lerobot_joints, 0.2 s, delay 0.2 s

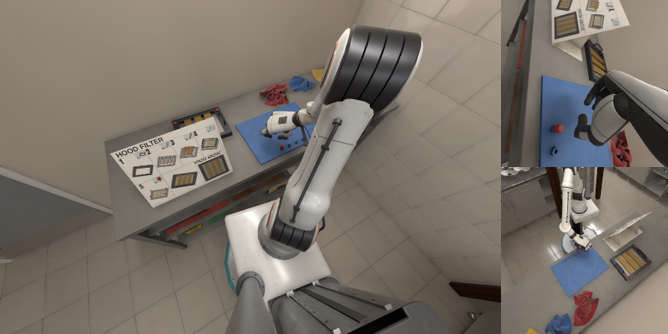R joints 38 19 124 -102 -55 38, 521 -169 944, 30 -13 -95, 45 89 2, 13, tips 24 42 154, 24 91 157, 9 62 105, -14 57 94, -30 55 84. Torso joints 591. Base. Camera 5 135 1640, 48 -15 -87, -31 -95 0
{"j1.pos": 37.6, "j2.pos": 19.4, "j3.pos": 124.0, "j4.pos": -102.3, "j5.pos": -54.8, "j6.pos": 38.2, "grip.pos": 10, "thumb_x.pos": 24.3, "thumb_y.pos": 42.0, "thumb_z.pos": 154.1, "index_x.pos": 24.5, "index_y.pos": 91.4, "index_z.pos": 156.8, "middle_x.pos": 9.1, "middle_y.pos": 61.8, "middle_z.pos": 105.0, "ring_x.pos": -13.8, "ring_y.pos": 57.1, "ring_z.pos": 93.5, "little_x.pos": -30.0, "little_y.pos": 55.3, "little_z.pos": 84.2, "t1.pos": 590.5, "forward.pos": 0.0, "left.pos": 0.0, "turn_left.pos": 0.0}

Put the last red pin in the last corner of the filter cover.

{"j1.pos": 43.2, "j2.pos": 23.6, "j3.pos": 124.4, "j4.pos": -101.0, "j5.pos": -52.4, "j6.pos": 31.9, "grip.pos": 10, "thumb_x.pos": 24.4, "thumb_y.pos": 42.0, "thumb_z.pos": 154.1, "index_x.pos": 24.4, "index_y.pos": 91.4, "index_z.pos": 156.5, "middle_x.pos": 8.3, "middle_y.pos": 62.3, "middle_z.pos": 105.4, "ring_x.pos": -13.9, "ring_y.pos": 57.1, "ring_z.pos": 93.4, "little_x.pos": -29.7, "little_y.pos": 55.2, "little_z.pos": 84.3, "t1.pos": 590.6, "forward.pos": 0.1, "left.pos": 0.0, "turn_left.pos": 0.0}
